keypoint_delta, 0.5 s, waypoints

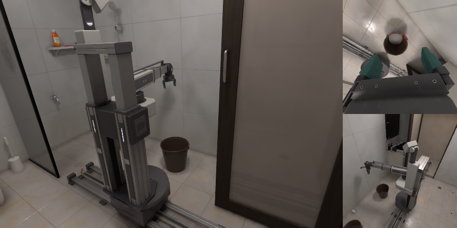R -40 442 1839, 4 99 10, 93 -8 35, 94. Base. Camera 1228, -2 37 93, 100 5 0

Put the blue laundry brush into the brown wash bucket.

R500383500500501500500501500 B500500500
